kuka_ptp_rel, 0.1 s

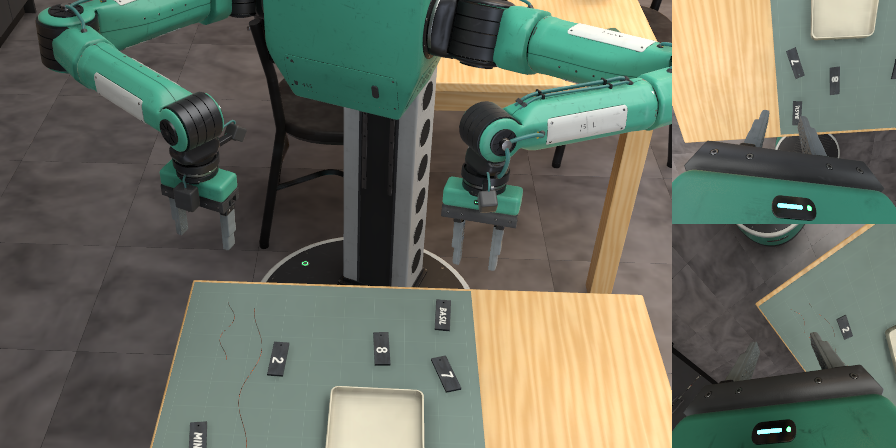R joints 95 19 -90 87 -85 92 -110, 610 -20 158, 0 0 -100, 1 100 0, 76. L joints 113 76 -108 123 88 -85 55, 490 388 160, 17 4 -98, 14 -99 -2, 44. Torso joints 564. Camera 1530 641 1071, -71 -33 -63, -42 91 0

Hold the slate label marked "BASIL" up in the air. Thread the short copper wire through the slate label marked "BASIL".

R: PTP_REL {A1 -1.56, A2 -1.55, A3 -0.96, A4 -1.95, A5 -1.51, A6 -1.72, A7 0.26}
L: PTP_REL {A1 -1.48, A2 -0.60, A3 -2.41, A4 2.97, A5 -6.04, A6 2.40, A7 6.81}
SET_torso({t1 0.9})
